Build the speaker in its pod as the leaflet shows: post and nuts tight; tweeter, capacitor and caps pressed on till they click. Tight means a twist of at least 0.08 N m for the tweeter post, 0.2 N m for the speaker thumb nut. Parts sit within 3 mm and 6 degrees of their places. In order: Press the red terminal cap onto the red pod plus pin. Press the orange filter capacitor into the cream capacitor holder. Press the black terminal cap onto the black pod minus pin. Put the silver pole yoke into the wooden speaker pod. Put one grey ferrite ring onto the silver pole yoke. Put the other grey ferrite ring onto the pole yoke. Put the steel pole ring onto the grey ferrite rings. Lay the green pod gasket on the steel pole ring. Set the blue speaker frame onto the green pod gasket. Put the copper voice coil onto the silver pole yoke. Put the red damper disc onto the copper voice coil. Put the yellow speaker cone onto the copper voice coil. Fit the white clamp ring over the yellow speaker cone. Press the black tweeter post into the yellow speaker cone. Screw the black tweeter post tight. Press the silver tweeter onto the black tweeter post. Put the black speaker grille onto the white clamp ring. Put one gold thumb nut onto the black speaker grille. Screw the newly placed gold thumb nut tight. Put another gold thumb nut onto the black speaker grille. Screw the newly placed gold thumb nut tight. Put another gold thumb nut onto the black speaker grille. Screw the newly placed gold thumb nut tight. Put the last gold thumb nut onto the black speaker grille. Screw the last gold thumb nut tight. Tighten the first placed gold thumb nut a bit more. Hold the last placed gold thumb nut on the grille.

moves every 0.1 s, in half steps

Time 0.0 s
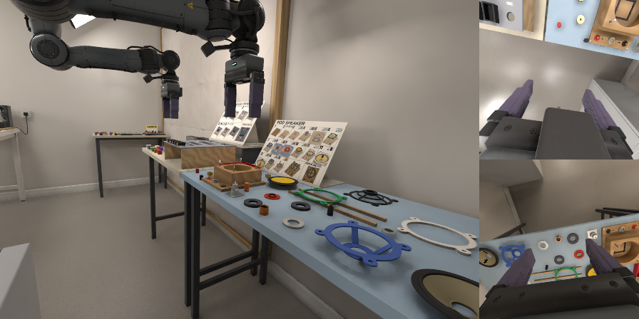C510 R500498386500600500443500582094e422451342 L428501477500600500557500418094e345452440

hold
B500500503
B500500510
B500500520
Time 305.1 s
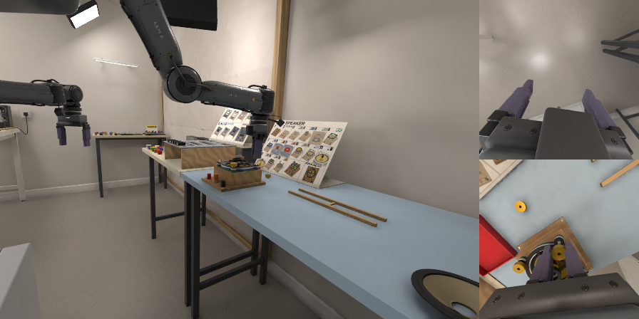C510 R517536466499600500522500402025e457477413 L320535486500600500600500500094e304486397

R502512498
R504514499
R504514501500502500500
R504512503502516500500
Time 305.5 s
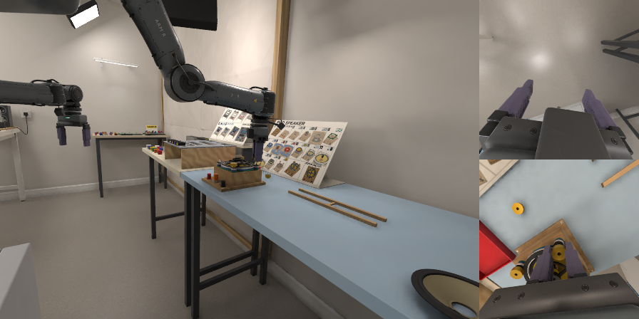C510 R518540466499600500519500402025e459477410 L320535486500600500600500500094e304486397

R500508502502530500500
R500506500500534500500
R500506500500536500500
R500508500500536500500
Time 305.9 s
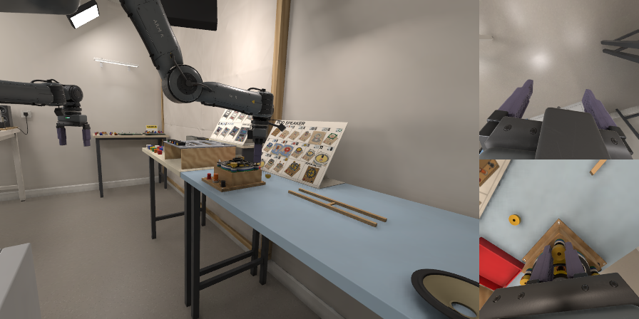C510 R518540466498600501493501400025e458477410 L320535486500600500600500500094e304486397

R500508500500536500500
R500506500500536498500
R500502500500534500500
R500502500500520500500
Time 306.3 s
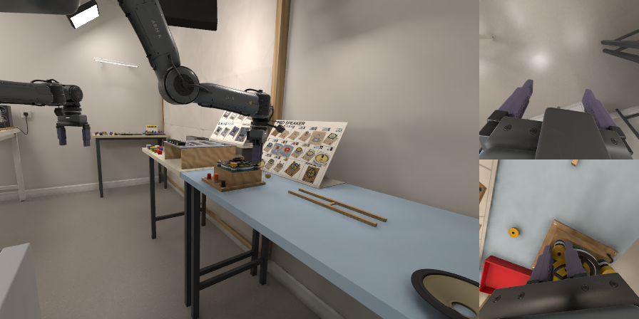C510 R518541466499600501468501405024e456478409 L320535486500600500600500500094e304486397

hold
hold
R500502500500546500500
R500502500498590502500
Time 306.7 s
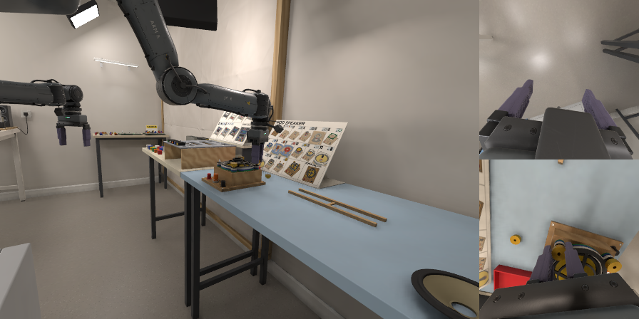C510 R518541466499600501453501412024e454479408 L320535486500600500600500500094e304486397

R500502502498604502500
R500502502498606500500
R500502502500606500500
R502502502500606500500
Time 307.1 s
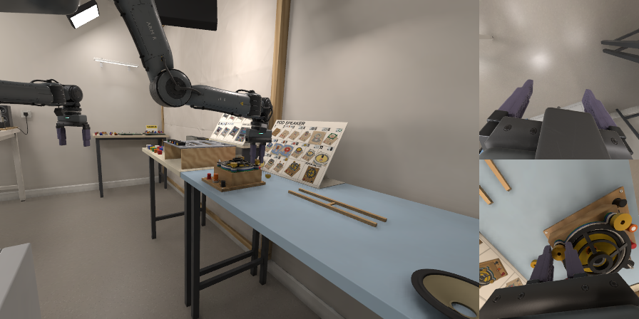C510 R517541466499600501401499483024e450481408 L320535486500600500600500500094e304486397

R502502502498606500500
R502502502500606500500
R504502503500606500500
R504502503500606500500
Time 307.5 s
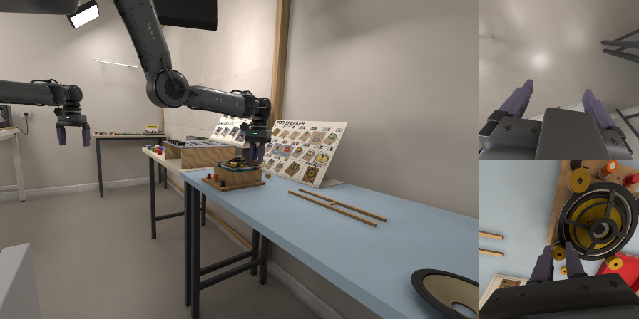C510 R517541466499600500420499560024e448481408 L320535486500600500600500500094e304486397

R504502503500606500500
R506502503500606500500
R506502501500606500500
R506502501500608500500
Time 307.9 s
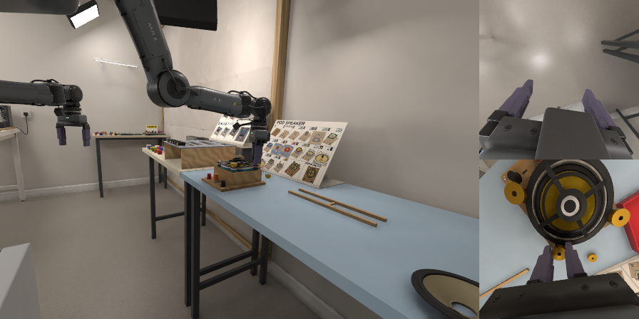C510 R517541466499600501489499599024e448481410 L320535486500600500600500500094e304486397

R506502501500608500500
R506502501500606500500
R506502501498606500500
R506502499498606500500
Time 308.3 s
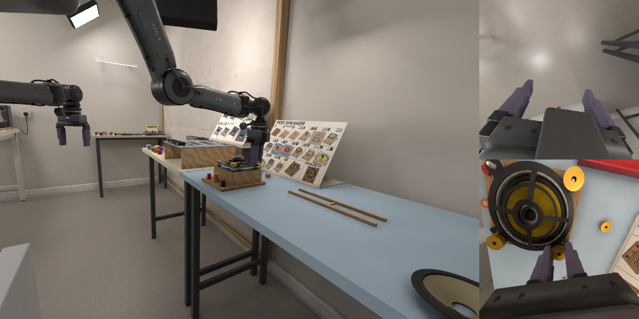C510 R517542466499600501565500576024e450479414 L320535486500600500600500500094e304486397

R504502499500606500500
R504502499500606500500
R504502499498606502500
R504502499498606502500
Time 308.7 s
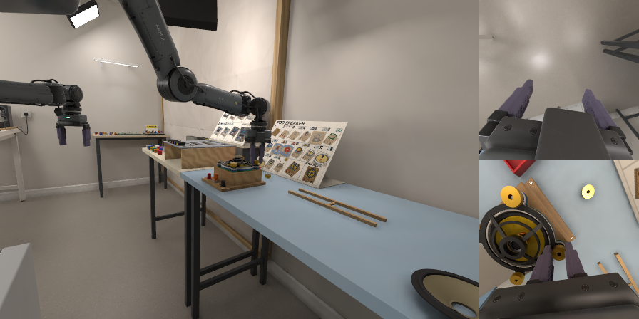C510 R517542466499600501600501504024e451476421 L320535486500600500600500500094e304486397

R504502499500608500500e501486529
R502502498500608500500e499496506
R502500498498606502500e500500498
R502500498498606502500e502500498
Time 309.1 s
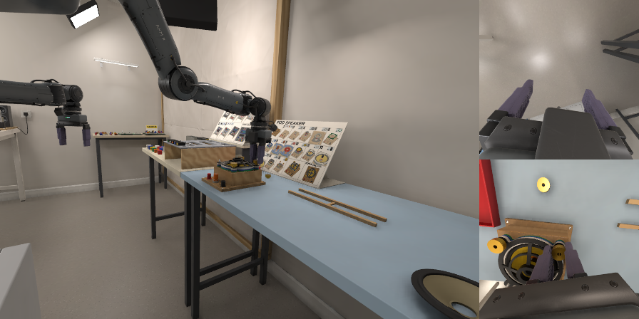C510 R517542466499600501571501430024e451474424 L320535486500600500600500500094e304486397

R502500498498606502500e502498500
R502502498498600502510e501498504
R502502500500572500509
R502502500500540500500
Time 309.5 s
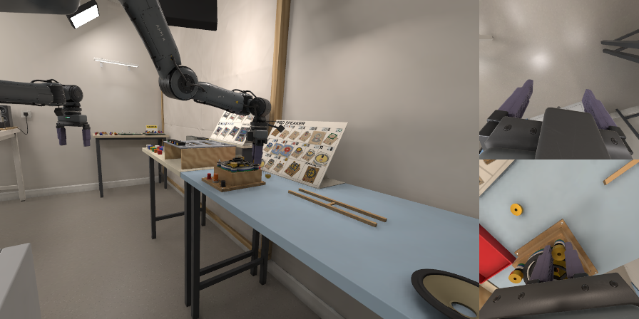C510 R517542466499600501515501401024e451474425 L320535486500600500600500500094e304486397

R502502500500518500500
hold
hold
hold
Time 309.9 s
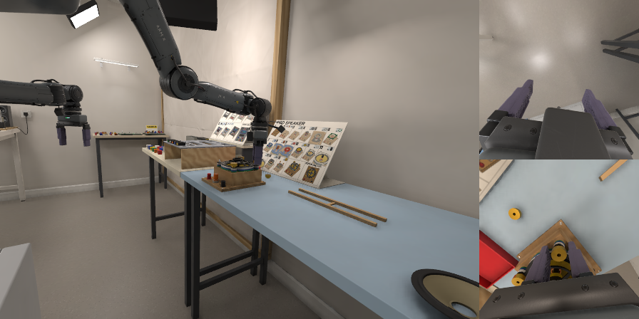C510 R518542466499600501510501401034e451473427 L320535486500600500600500500094e304486397

hold
R500498500
hold
hold
hold
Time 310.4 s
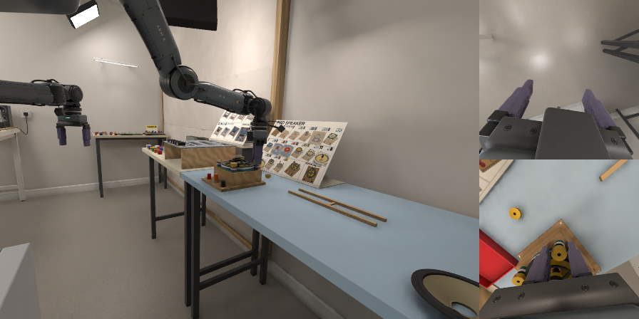C510 R518542466499600501511501401033e451473427 L320535486500600500600500500094e304486397

R500500500500454500500e504512476
R500500500500410500500
R501502496500396500500
R500500500502394500500
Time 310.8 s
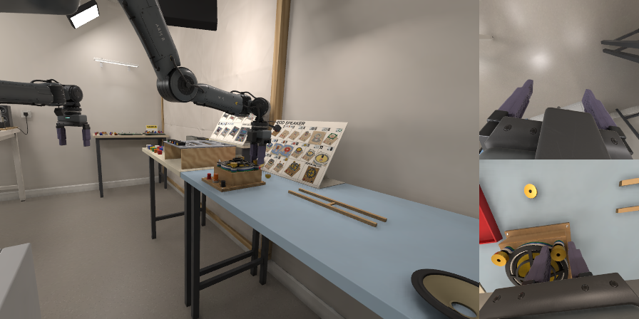C510 R518542466499600500569501428033e451476420 L320535486500600500600500500094e304486397

R500500502502394498500
R500502500502396498500
R500502498502396500500
R500500500502396500500
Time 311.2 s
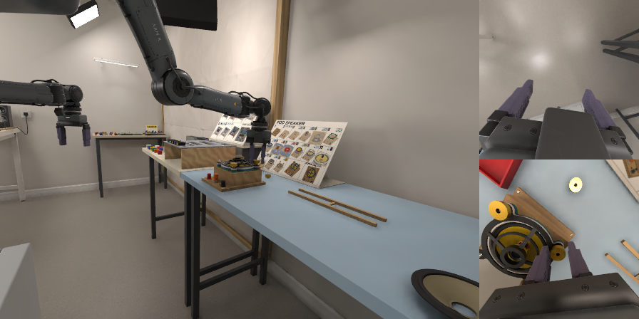C510 R518542466499600500600501501033e450479414 L320535486500600500600500500094e304486397

R500500500502396500500
R498500500502396500500
R500500500502396498500
R500500500502396498500
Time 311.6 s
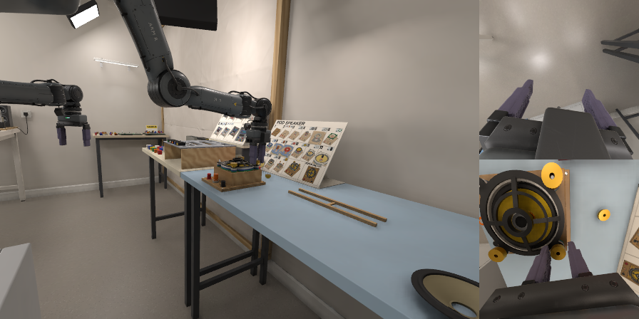C510 R518542466499600500568500574033e449481410 L320535486500600500600500500094e304486397

R500500500502396500500
R500500500502396500500
R500500500502396500500
R500500500502396500500
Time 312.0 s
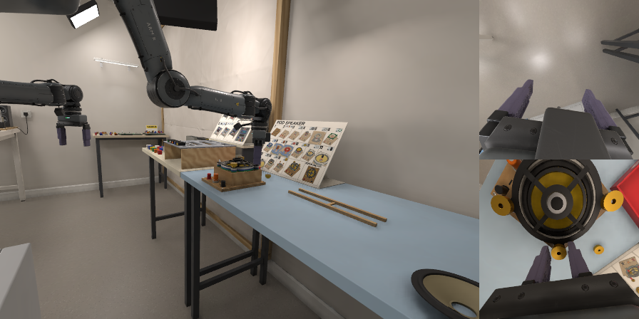C510 R517542466499600500493499600033e448481408 L320535486500600500600500500094e304486397

R502500500502396500500
R502500500502396498500
R500498500502396498500e518494499
R498500500500396500500
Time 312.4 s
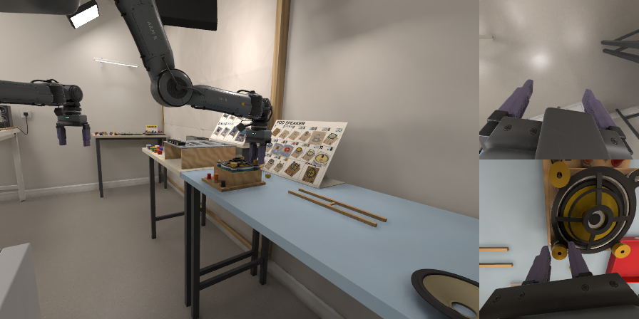C510 R517542466499600501422499563033e451480408 L320535486500600500600500500094e304486397

R502500500500396500500
R502500502502396500500
R500500500502396500500
R500500500502396500500
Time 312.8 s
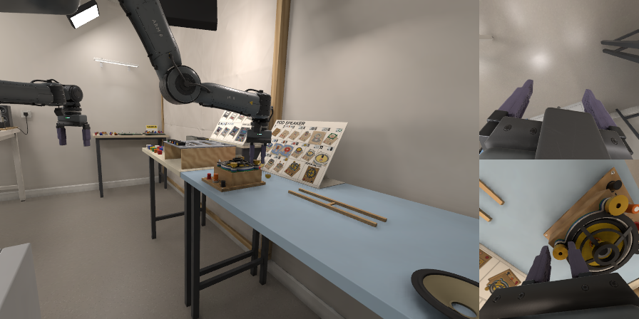C510 R518542466499600501401499487033e457478408 L320535486500600500600500500094e304486397

R500500500502396500500
R500498500502396500500
R500500500500396500500
R500500500500396498500e523488496
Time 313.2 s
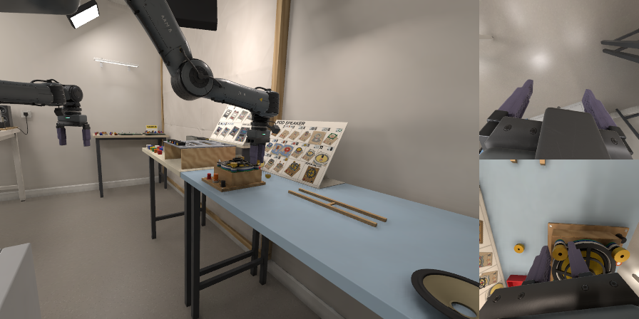C510 R518542466499600500442500418033e465474408 L320535486500600500600500500094e304486397

R500500498502396500500e500500498
R496502499502396500500e494502501
R500500500502396498500e498500500
R502500500500396498500e502498500
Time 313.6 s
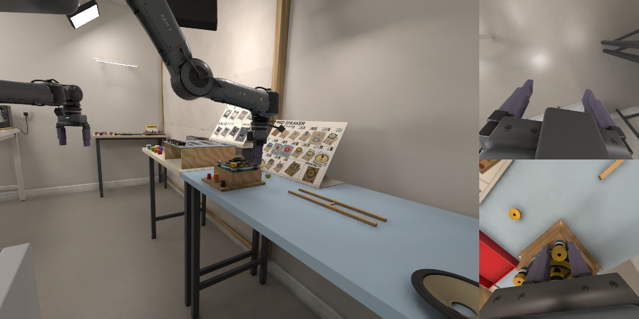C510 R518542466499600501519501402033e465474408 L320535486500600500600500500094e304486397

R500500500500394498500e502500500
R498500500502394500500e498502502
R500500500502394500500e498502502
R500500500500400498467e509496497
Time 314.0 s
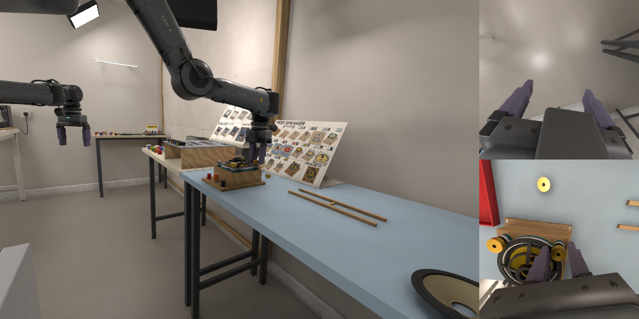C510 R518542466499600501579502439033e465474408 L320535486500600500600500500094e304486397

R500500500500428498500
R502500500500462500500
R502500500500484500500
hold
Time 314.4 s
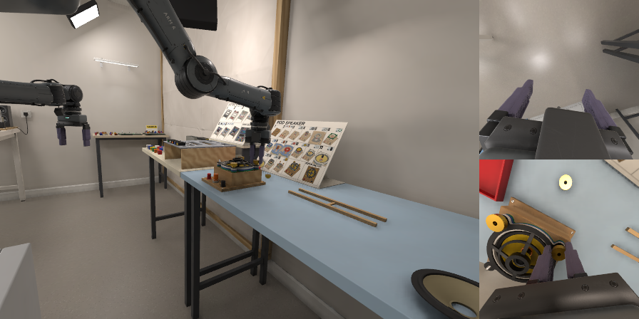C510 R517542466499600500596501472025e468473407 L320535486500600500600500500094e304486397

hold
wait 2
R504500499500546500500
R504500499500592500500e458520509
R502500500500606502500
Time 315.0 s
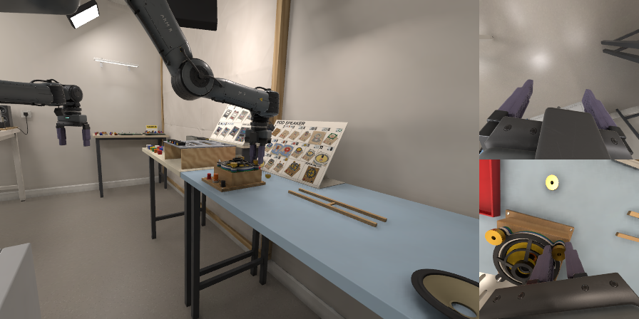C510 R517542466499600501581501442025e464475408 L320535486500600500600500500094e304486397

R502500500500608502500
R502500500500608502500
R502500500500608502500
R502500500500606502500
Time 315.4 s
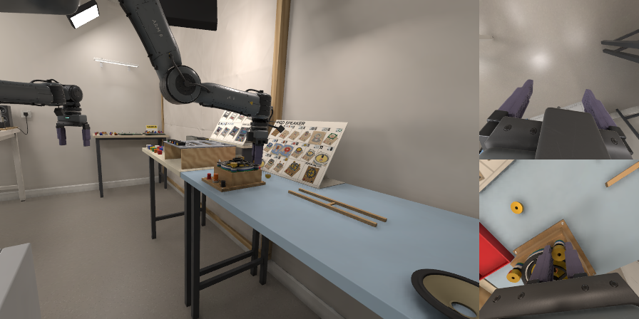C510 R517542466499600501512501401024e456478408 L320535486500600500600500500094e304486397

R502500500498606500500
R502500500498606500500
R502500500500606502500
R502500500500604502500
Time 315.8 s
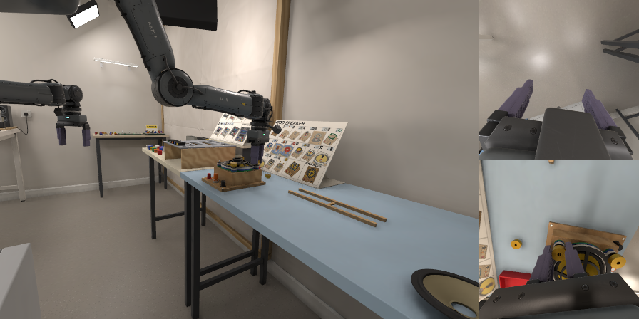C510 R517542466499600501444500417024e451480408 L320535486500600500600500500094e304486397

R502500502498604500500
R502500502498606500500
R504500503500606502500
R504500503500604502500
